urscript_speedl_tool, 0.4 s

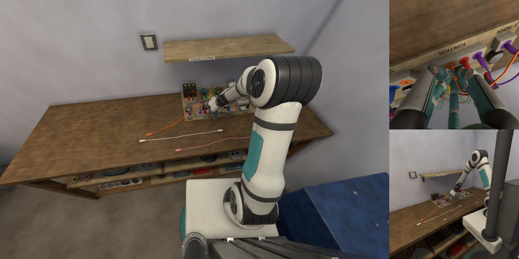R 110 656 646, -26 84 47, -42 -54 73, 6, tips 0 -12 144, 11 -2 148, 6 9 145, -6 8 145, -10 -3 148. Base. Camera 723, 0 81 58, 100 0 0

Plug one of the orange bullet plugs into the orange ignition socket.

speedl(in_tool([-0.002, -0.006, 0.018, 0.00, 0.00, 0.00]), a=5)
rq_move(219)
set_thumb([0.000, 0.006, -0.008])
set_index([-0.008, 0.003, -0.013])
set_middle([-0.005, -0.007, -0.010])
set_ring([0.005, -0.007, -0.013])
set_little([0.008, 0.000, -0.013])
set_base([0.000, 0.000, 0.000])
